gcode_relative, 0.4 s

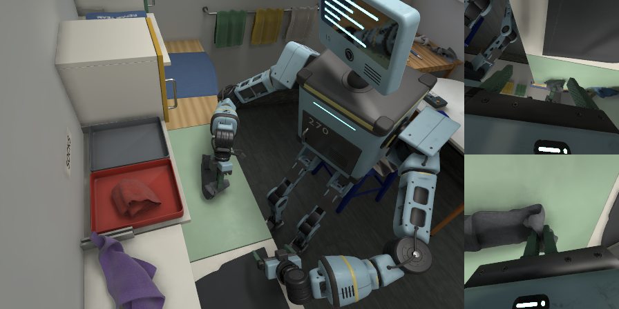R 458 -205 60, 29 27 -92, 23 91 34, 10. L 502 134 79, -36 -66 -67, 88 -48 0, 110. Base. Camera 923 271 1012, -49 -45 -75, -75 66 10

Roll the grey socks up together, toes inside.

T1 G91 G1 X-6.8 Y-10.9 Z-1.1 A11.3 B-2.1 C-3.6 S5.7
